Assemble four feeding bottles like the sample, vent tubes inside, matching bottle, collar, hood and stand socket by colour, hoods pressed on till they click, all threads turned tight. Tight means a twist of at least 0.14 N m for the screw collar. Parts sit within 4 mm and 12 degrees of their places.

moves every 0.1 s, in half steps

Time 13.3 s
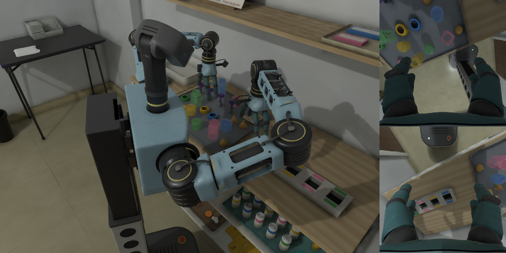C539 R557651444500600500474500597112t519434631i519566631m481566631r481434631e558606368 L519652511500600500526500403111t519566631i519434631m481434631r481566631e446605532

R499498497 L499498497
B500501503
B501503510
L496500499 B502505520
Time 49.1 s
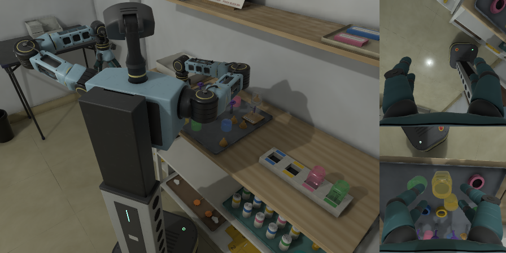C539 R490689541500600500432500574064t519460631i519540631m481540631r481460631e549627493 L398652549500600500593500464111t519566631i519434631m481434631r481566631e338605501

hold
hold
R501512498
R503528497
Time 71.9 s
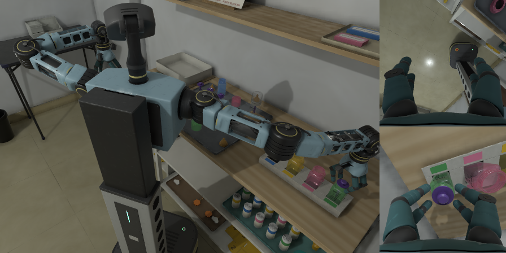C539 R642693407500600500462500592043t519471630i519529630m481529631r481470630e566630397 L398651548500600500593500464111t519566631i519434631m481434631r481566631e339605501

R498468499
R490440505500498500500t500510501i500490501m500490501r500511501
R477416518500496500500t500503499i500495499m500495499r500504499
R455416536500494500500t500504500i500496500m500497500r500504500e475496467
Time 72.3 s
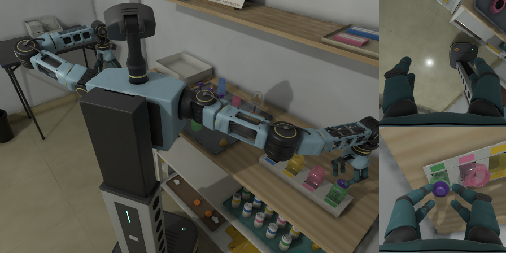C539 R640683409500600500460500592032t519476631i519524631m481523631r481476631e565629395 L398651548500600500593500464111t519566631i519434631m481434631r481566631e339605501

R428440559500494500500t500502500i500499500m500499500r500502500e466506457
R408474575500494500500t500507499i500493499m500493499r500508499
R397500584500492500500t500505500i500496500m500496500r500504500
R394518586501492503500t500502499r500503499
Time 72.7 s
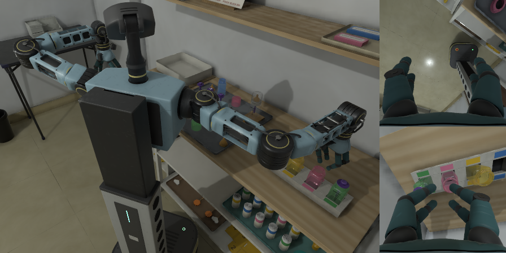C539 R625678422501600499457501590022t519481631i519520631m481520630r481481631e558630388 L398651548500600500593500464111t519566631i519434631m481434631r481566631e339605501

R394526587501492503500t500505499i500492498m500492498r500508498
R396528588503492503500t500502500i500498500m500498500r500503500e475514479
R396528588501492503500t500505499i500493498m500493498r500508498
R396528588501492503500t500497501i500503501m500503501r500496501
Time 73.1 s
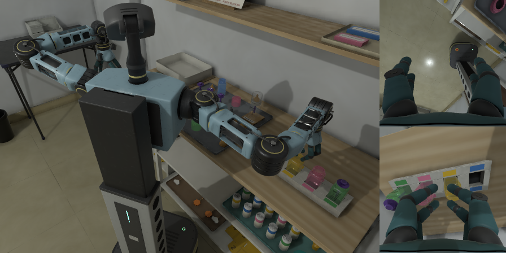C539 R608683437501600499453501588014t519485630i519515630m481515630r481486630e553632383 L398651548500600500593500464111t519566631i519434631m481434631r481566631e339605501

R396528588501492503500
R394530587e506504506
R394530587501494503500e515506513
R394528587501492503500e523506520
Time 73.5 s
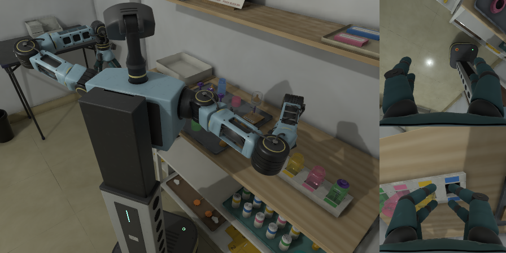C539 R591688452501600499450501586021t519481631i519518631m481519631r481481631e554632384 L398651548500600500593500464111t519566631i519434631m481434631r481566631e339605501

R396528588501492503500
R396528588503492503500
R396528588503492503500
R396528588501492503500
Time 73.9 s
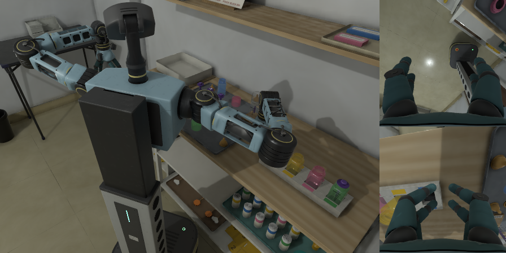C539 R573693467501600500446501584022t519481631i519519631m481519631r481481631e561631391 L398652548500600500593500464111t519566631i519434631m481434631r481566631e339605501

R394530586501492503500e560496581
R394530586501492503500
R394528586502492501500
R397530584502492501500
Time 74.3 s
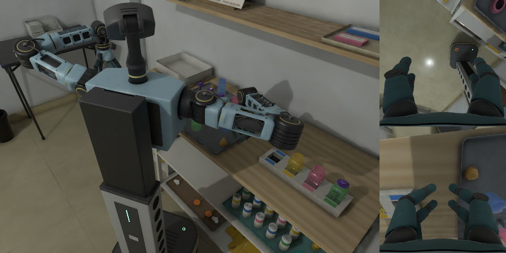C539 R558697480501600499442501582022t519481631i519519631m481519631r481481631e572630407 L398651548500600500593500464111t519566631i519434631m481434631r481566631e339605501

R400532581502492501500
R414534571501492503500
R433534552501492503500
R458528531
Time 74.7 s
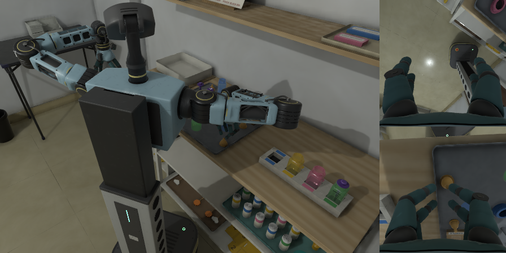C539 R543704494501600499438501579022t519481631i519519631m481519631r481481631e578628428 L398652549500600500593500464111t519566631i519434631m481434631r481566631e339605501

R479516512
hold
hold
hold
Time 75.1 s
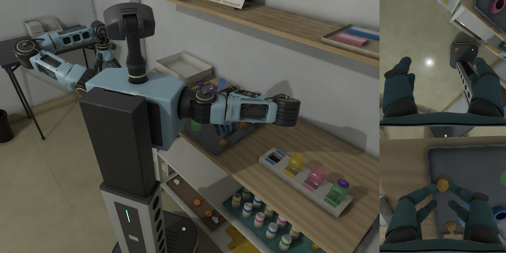C539 R541705495500600500438500578022t519481631i519519631m481519631r481481631e579628432 L398652548500600500593500464111t519566631i519434631m481434631r481566631e339605501

R498500499
hold
R500506500
R501518498
R501534498
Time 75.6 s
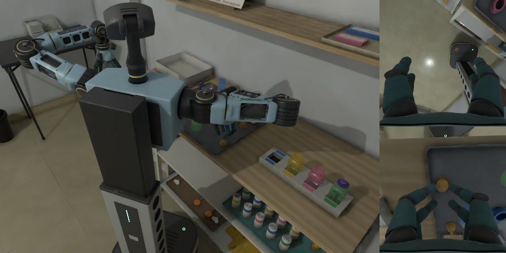C539 R541706495500600500438500578022t519481631i519519631m481519631r481481631e579629433 L398652548500600500593500464111t519566631i519434631m481434631r481566631e339605501

R501550498
R501556498
R501552498
R499538497
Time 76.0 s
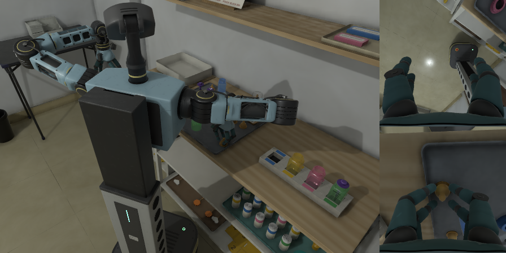C539 R541715495500600500438500578022t519481631i519519631m481519631r481481631e579631436 L398652549500600500593500464111t519566631i519434631m481434631r481566631e339605501

R499524497
hold
hold
hold
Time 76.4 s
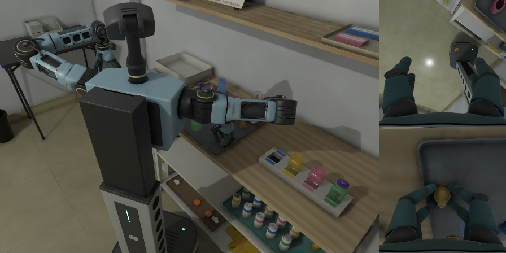C539 R541718495500600500438500578022t519481631i519519631m481519631r481481631e579632437 L398652548500600500593500464111t519566631i519434631m481434631r481566631e339605501

Rt500505500i500496500m500496500r500504500
hold
Rt500505500i500496500r500504500
Rt500502500
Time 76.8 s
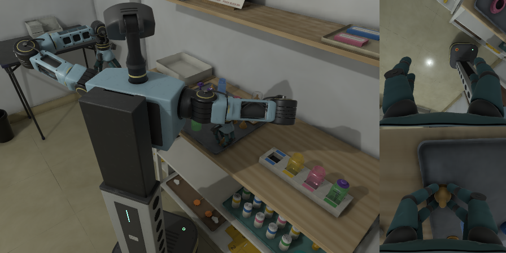C539 R541718495500600500438500578013t519486631i519515631m481516631r481485631e579632437 L398652549500600500593500464111t519566631i519434631m481434631r481566631e339605501

Rt500505498i500493498m500493498r500507498
Rt500505498i500493497m500492497r500508497
Rt500505498i500493497m500492497
Ri500494498
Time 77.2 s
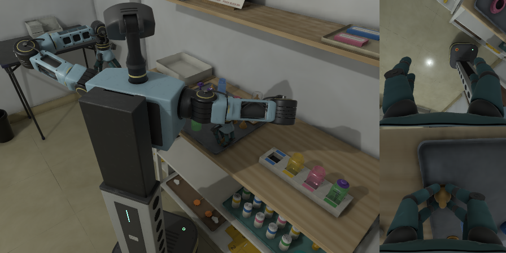C539 R541718495500600500438500578007t519488630i519512629m481513630r481487630e579632437 L398652549500600500593500464111t519566631i519434631m481434631r481566631e339605501

hold
hold
hold
hold
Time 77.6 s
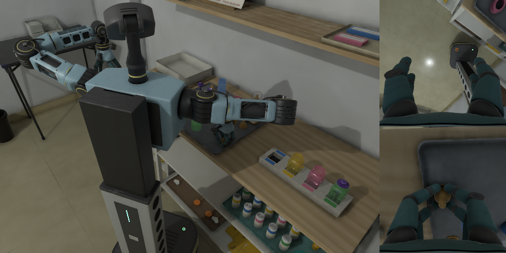C539 R541718495500600500438500578005t519489630i519510629m481512630r481488630e579632437 L398652549500600500593500464111t519566631i519434631m481434631r481566631e339605501

R501500496
hold
hold
hold
